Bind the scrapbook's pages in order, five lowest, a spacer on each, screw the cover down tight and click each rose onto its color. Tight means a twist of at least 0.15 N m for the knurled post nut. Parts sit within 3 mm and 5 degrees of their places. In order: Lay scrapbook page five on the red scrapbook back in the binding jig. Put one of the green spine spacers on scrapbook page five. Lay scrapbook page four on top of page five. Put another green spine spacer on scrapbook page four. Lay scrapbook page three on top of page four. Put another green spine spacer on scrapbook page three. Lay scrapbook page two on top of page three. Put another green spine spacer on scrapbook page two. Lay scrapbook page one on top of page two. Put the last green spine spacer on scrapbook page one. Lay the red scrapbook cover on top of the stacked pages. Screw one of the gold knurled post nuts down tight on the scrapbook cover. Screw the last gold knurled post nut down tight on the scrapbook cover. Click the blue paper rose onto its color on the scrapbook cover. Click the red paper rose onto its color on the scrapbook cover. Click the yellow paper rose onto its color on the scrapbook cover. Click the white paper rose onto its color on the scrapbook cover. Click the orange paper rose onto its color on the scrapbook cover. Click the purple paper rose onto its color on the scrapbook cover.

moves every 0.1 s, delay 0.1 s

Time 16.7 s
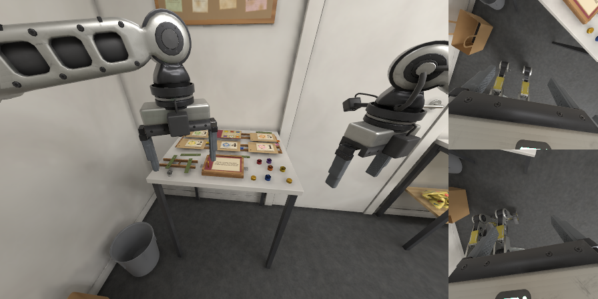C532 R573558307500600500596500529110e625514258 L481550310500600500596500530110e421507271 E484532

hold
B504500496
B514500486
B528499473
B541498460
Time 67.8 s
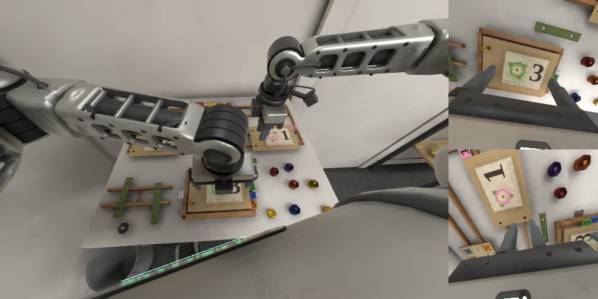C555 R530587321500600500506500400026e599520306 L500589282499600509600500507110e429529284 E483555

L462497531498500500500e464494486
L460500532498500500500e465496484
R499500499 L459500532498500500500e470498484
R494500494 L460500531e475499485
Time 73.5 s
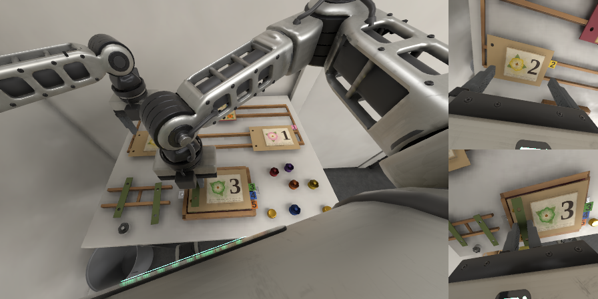C555 R483588280500600500600500507017e544520320 L446587324500600500600500507110e400527269 E483555

R496504499
R499506500
R500507500
R500507500
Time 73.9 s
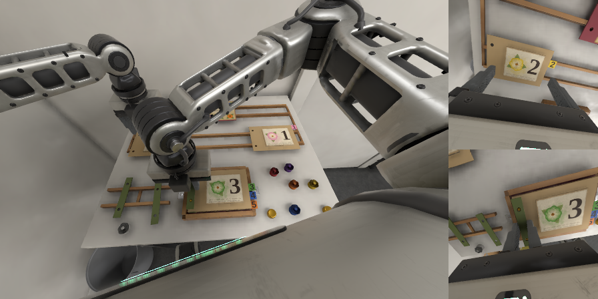C555 R481590280500600500600500507017e540521319 L446587324500600500600500507110e400527268 E483555

R500506500
R500504500
hold
hold
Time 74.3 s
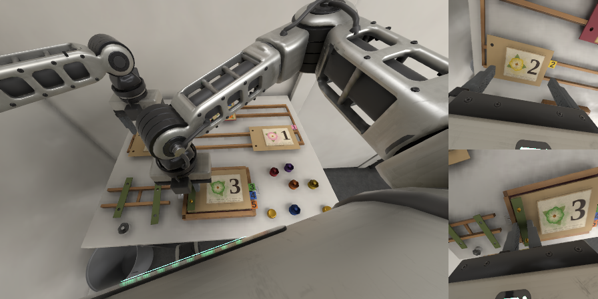C555 R481592280500600500600500507017e540522319 L446587324500600500600500507110e400527268 E483555

hold
R500505500 L500509500
R500510500 L500518500
R500509500 L500525501
R500504500500500500510 L499526501
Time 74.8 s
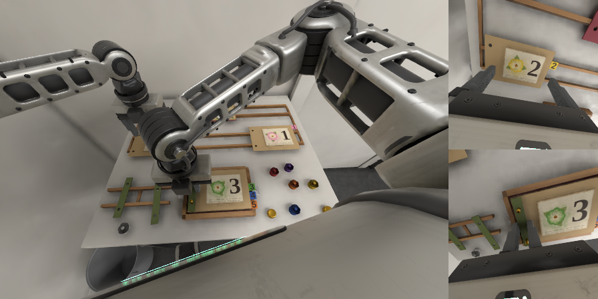C555 R481594280500600500600500507017e540524319 L447590324500600500600500507110e401529269 E483555

R500500500500500500509 L499523500
R501500500 L500517500
L500509500
R500498500 L500503500500500500476
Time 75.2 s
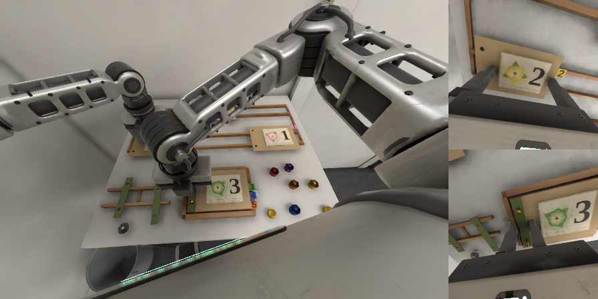C555 R481595280500600500600500507026e540524319 L446600324500600500600500507110e401534269 E483555

R500489500
R502480502500500500540
R515479508500500500540
R530484514500500500540 L499500499
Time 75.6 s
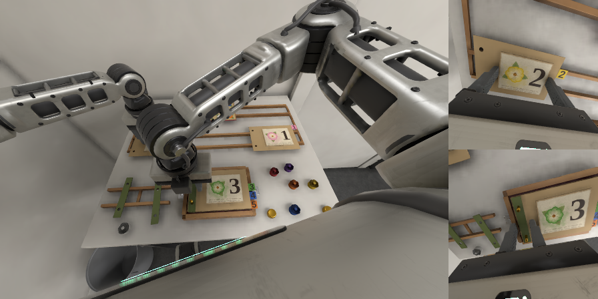C555 R482591280500600500600500507039e541522320 L446600324500600500600500507097e401534269 E483555

R542492520500500500540 L499491499
R546498522500500500531e558494498 L501478499e498486500
R548500522e561495493 L510468495
R548500523 L521467488
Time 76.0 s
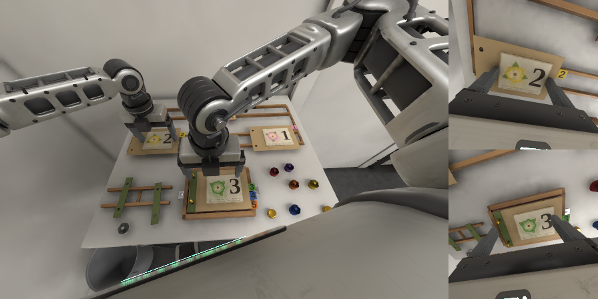C555 R498586288499600500600501507110e561518320 L447596324500600500600500507097e401531269 E483555

R548500523 L534478480
R548501524 L543492475
R548501525 L547499472
R547500525 L547500471
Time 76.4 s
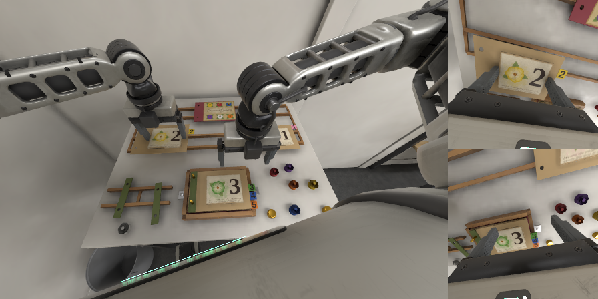C555 R518587298499600500600501507110e588519313 L460587316500600500600500507097e404527271 E483555

R546499526 L547501471
R546500527 L547501472e528500516
R545501528 L547500472e531499516
R543500528500500499500 L547500472e533500515
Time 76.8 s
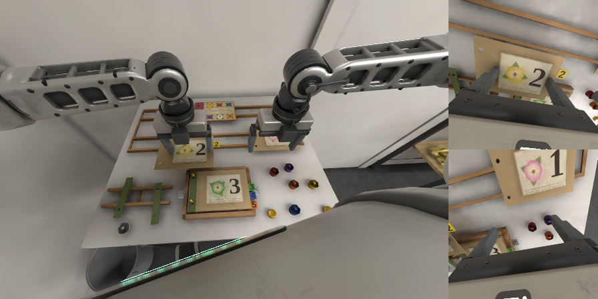C555 R538587310499600500600501507110e609521298 L480587304500600500600500507097e413528278 E483555

R535500527 L546500472e536501514
R527500524 L545500474
R517500519 L538500477
R508500516 L530500482
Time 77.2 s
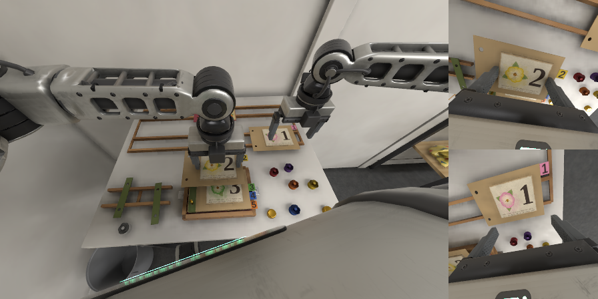C555 R553587321500600500600500507110e617523288 L500587293500600500600500507097e429528284 E483555

R498500516 L520500488
R490500518 L512500493
R484500515 L506500497
R483500510
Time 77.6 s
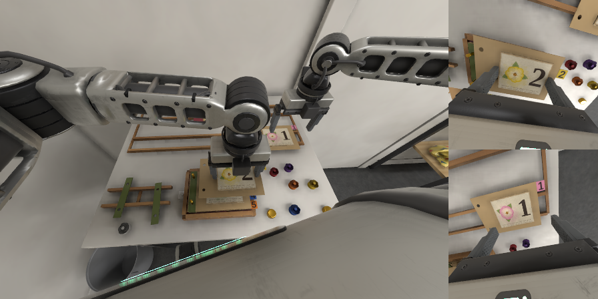C555 R553587328500600500600500507110e614522291 L510587287500600500600500507097e438529286 E483555

R489500504
hold
R500500500
hold
